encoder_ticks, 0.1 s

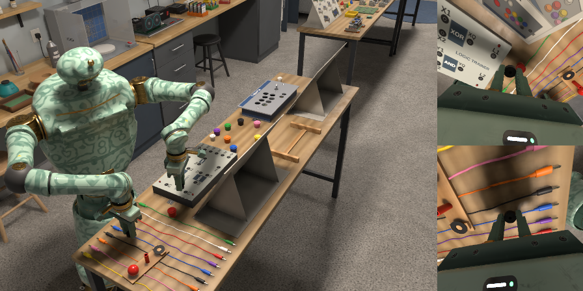R joints 107 22 -102 84 -115 94 -75, 572 -98 34, 1 0 -100, -95 -30 -1, 25. L joints 115 28 -98 89 133 -105 135, 561 127 115, -1 -1 -100, 66 -75 0, 23. Torso joints 209. Base. Camera 1557 -405 1035, -67 48 -56, 61 79 -5
3267,2300,884,3005,743,3121,1198,25,3353,2369,932,3064,3558,853,3580,23,209,0,0,2048

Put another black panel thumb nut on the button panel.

3309,2330,870,3044,773,3126,1010,0,3353,2368,932,3064,3558,853,3580,0,209,0,0,2048
